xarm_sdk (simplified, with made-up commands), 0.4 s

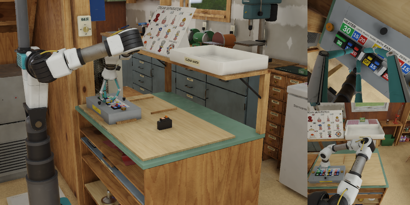R 419 73 961, 0 31 -95, 2 -95 -31, 39, tips 0 -27 200, 23 12 199, -22 12 199. Base. Camera -300 -1802 1558, 46 84 -30, 88 -48 -1
arm.set_servo_cartesian([419.4, 73.4, 961.2, -161.8, -0.1, 0.9])
arm.set_gripper_position(190)
arm.move_thumb(0.0, -27.2, 199.7)
arm.move_index(22.6, 11.6, 198.8)
arm.move_middle(-22.2, 12.1, 198.6)
base.move(0.0, 0.0, 0.0)

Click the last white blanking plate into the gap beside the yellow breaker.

arm.set_servo_cartesian([417.8, 71.9, 983.9, -162.3, 0.0, 0.7])
arm.set_gripper_position(253)
arm.move_thumb(0.0, -28.8, 199.7)
arm.move_index(27.9, 21.5, 200.7)
arm.move_middle(-28.8, 20.6, 200.9)
base.move(0.0, -0.2, 0.0)
